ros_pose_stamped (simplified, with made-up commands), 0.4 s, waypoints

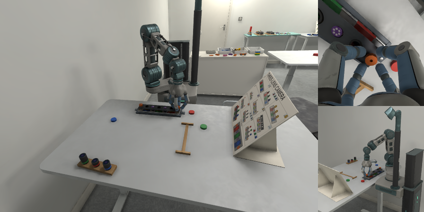R 330 79 54, 0 0 -100, 8 100 0, 36, tips 0 -27 157, 28 0 157, 0 27 157, -28 0 158. Base. Camera 1165 189 568, -82 -23 -52, -23 97 -7
pose: {position: {x: 0.3303, y: 0.0792, z: 0.0536}, orientation: {x: 0.041, y: 0.999, z: 0.002, w: 0.002}}
gripper: {position: 0.0356}
thumb: {thumb_x: 0.0000, thumb_y: -0.0272, thumb_z: 0.1572}
index: {index_x: 0.0275, index_y: 0.0000, index_z: 0.1571}
middle: {middle_x: 0.0000, middle_y: 0.0274, middle_z: 0.1572}
ring: {ring_x: -0.0275, ring_y: 0.0000, ring_z: 0.1577}
base: {forward: 0.0000, left: 0.0000, turn_left: 0.000}

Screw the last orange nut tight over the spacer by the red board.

pose: {position: {x: 0.3305, y: 0.0793, z: 0.0536}, orientation: {x: -0.385, y: 0.923, z: 0.000, w: 0.003}}
gripper: {position: 0.0358}
thumb: {thumb_x: 0.0000, thumb_y: -0.0274, thumb_z: 0.1573}
index: {index_x: 0.0276, index_y: 0.0000, index_z: 0.1570}
middle: {middle_x: 0.0000, middle_y: 0.0283, middle_z: 0.1573}
ring: {ring_x: -0.0268, ring_y: 0.0000, ring_z: 0.1577}
